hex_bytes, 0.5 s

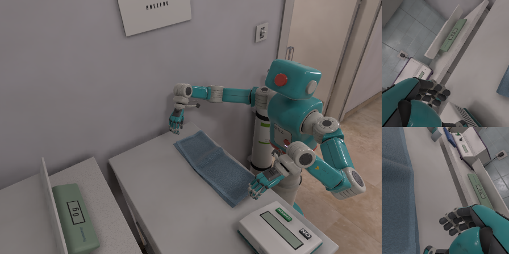R -99 644 808, -3 100 -5, -39 -6 -92, 30, tips 10 11 82, 14 51 83, 3 51 83, -8 51 81, -19 53 72. L 149 617 461, -28 96 -9, 90 29 33, 35, tips 10 -10 82, 14 -54 83, 3 -55 83, -8 -55 80, -19 -56 72. Camera 1573, -5 62 79, 100 8 0

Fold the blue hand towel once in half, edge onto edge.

7808898BC7BA7BFC64873800800800800800800800800800800800800800800800A206B29ED68879B6578957FF7CF80080082A7FD8018308018008198008008207FF
